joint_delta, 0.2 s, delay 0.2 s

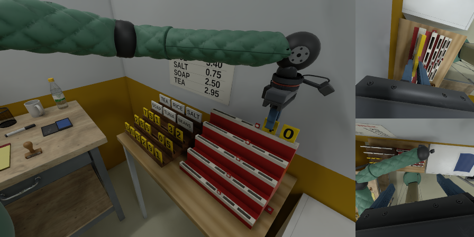R joints 136 48 -108 108 -57 98 -123, 654 -230 678, 0 0 -100, 0 -100 0, 110. L joints 78 0 -90 85 78 -89 -23, 697 -289 192, 0 0 -100, -95 30 0, 13. Torso joints 890. Camera 199 -256 474, 72 45 -53, 51 -86 -3

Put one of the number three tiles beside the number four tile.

L517503519512515478505509
